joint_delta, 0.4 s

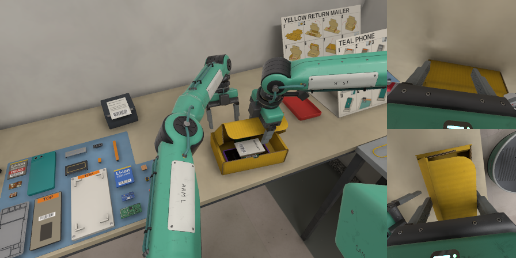R joints 125 21 -114 98 -66 73 -28, 584 -46 143, 14 2 -99, -98 -11 -14, 87. L joints 98 -4 -112 28 129 -108 37, 712 31 58, -44 -5 -90, 11 -99 1, 89. Torso joints 452. Base. Camera 63 209 687, 71 -7 -70, -13 -99 -3

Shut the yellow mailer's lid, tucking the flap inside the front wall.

R499499500497499500498500 B500500500
